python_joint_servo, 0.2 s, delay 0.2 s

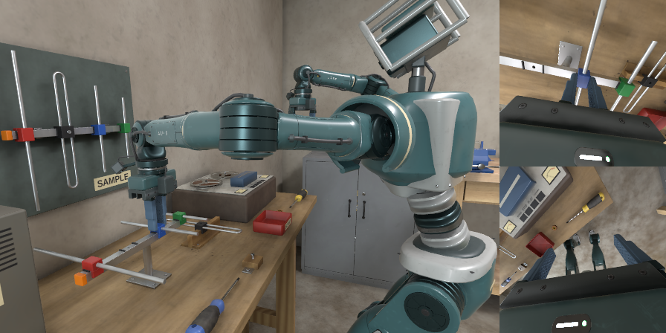R joints 121 24 -97 85 -62 98 -118, 458 -84 305, 0 0 -100, 0 -100 0, 110. L joints -10 96 6 88 96 -87 25, 373 565 120, -1 0 -100, 44 -90 0, 21. Torso joints 377. Base. Camera -249 823 366, 74 -65 -18, -67 -75 -2
right.servo_j([2.113, 0.416, -1.692, 1.485, -1.085, 1.714, -2.067])
right.gripper.move(0.110)
left.servo_j([-0.169, 1.678, 0.106, 1.534, 1.677, -1.520, 0.436])
left.gripper.move(0.021)
torso.move(0.377)
base.move(0.000, 0.000, 0.000)

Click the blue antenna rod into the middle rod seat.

left.servo_j([-0.190, 1.693, 0.116, 1.528, 1.693, -1.510, 0.433])
left.gripper.move(0.034)
